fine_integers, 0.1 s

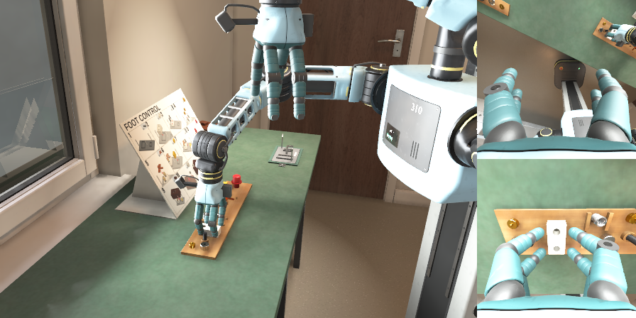R 538 -129 33, 0 0 -100, -39 -92 0, 35, tips 19 -26 131, 19 25 131, -19 25 131, -19 -25 131. L 468 188 452, 0 0 -100, 0 -100 0, 112, tips 19 66 131, 19 -66 131, -19 -66 131, -19 66 131. Base. Camera 629 797 617, -16 -91 -39, -99 16 2
53784,-12891,3341,30748,-6326,-29,3474,1858,-2550,13131,1857,2543,13122,-1857,2543,13122,-1857,-2543,13123,46834,18815,45245,-31413,6,27,11170,1856,6610,13105,1857,-6607,13104,-1857,-6608,13104,-1857,6613,13102,0,0,0

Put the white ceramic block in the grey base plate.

53792,-12910,3364,30756,-6332,-30,2383,1859,-1955,13131,1857,2046,13122,-1857,2045,13122,-1857,-2046,13122,46847,18819,45237,-31412,5,14,11170,1856,6610,13105,1857,-6607,13105,-1857,-6608,13104,-1857,6613,13102,-20,7,-2
